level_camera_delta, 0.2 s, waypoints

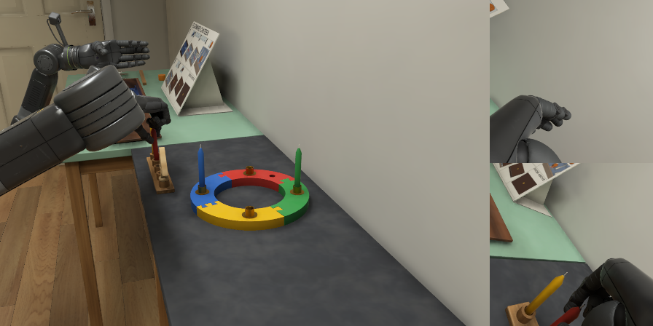R -220 367 1074, 18 94 28, 48 -33 81, 3, tips 15 34 123, 16 59 124, 6 44 72, -10 40 64, -21 39 58. L -301 183 1205, 72 -9 -69, -69 1 -72, 96, tips 15 12 123, 21 -106 124, 4 -106 125, -13 -107 122, -28 -104 102. Camera 1255, 0 38 93, 100 0 0

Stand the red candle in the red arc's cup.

R502497501493500504497t501506499i501494498m500500495r500500495l500501496 L500500500500500500500
